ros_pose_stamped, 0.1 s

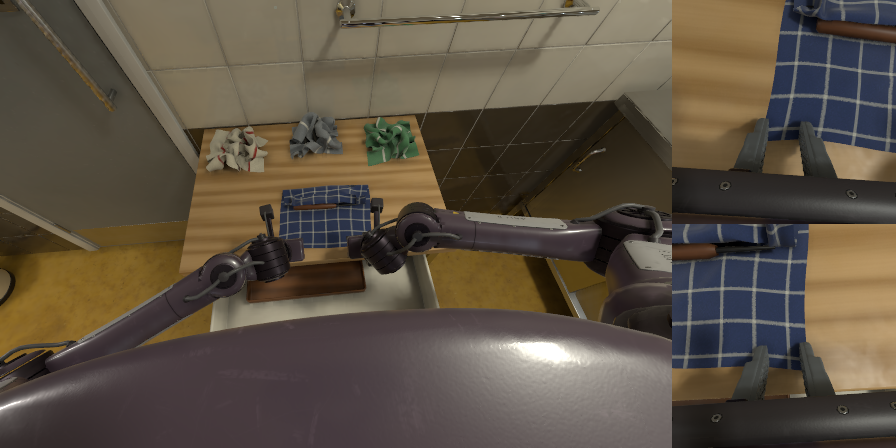R 407 -115 141, 50 0 -86, 0 -100 0, 29. L 415 92 141, 50 0 -86, -1 -100 0, 29. Base. Camera 117 -7 788, 47 -5 -88, -11 -99 0
right_pose: {position: {x: 0.4071, y: -0.1151, z: 0.1415}, orientation: {x: -0.966, y: 0.000, z: -0.260, w: 0.000}}
right_gripper: {position: 0.0293}
left_pose: {position: {x: 0.4146, y: 0.0923, z: 0.1414}, orientation: {x: 0.966, y: -0.003, z: 0.260, w: 0.001}}
left_gripper: {position: 0.0291}
base: {forward: 0.0000, left: 0.0000, turn_left: 0.000}

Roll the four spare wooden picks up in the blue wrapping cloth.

right_pose: {position: {x: 0.4081, y: -0.1122, z: 0.1390}, orientation: {x: -0.966, y: 0.000, z: -0.259, w: 0.000}}
left_pose: {position: {x: 0.4151, y: 0.0902, z: 0.1381}, orientation: {x: 0.966, y: -0.004, z: 0.259, w: 0.001}}
